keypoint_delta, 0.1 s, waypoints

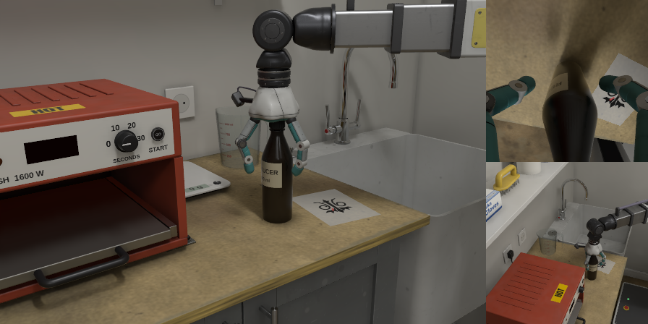R 54 287 884, 0 100 0, 95 -1 33, 84, tips 0 -50 146, 44 25 146, -43 25 146. Camera 401, -1 31 95, 100 2 0

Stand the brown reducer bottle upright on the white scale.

R505500500496496498484504502t500501500i498499500m501499500
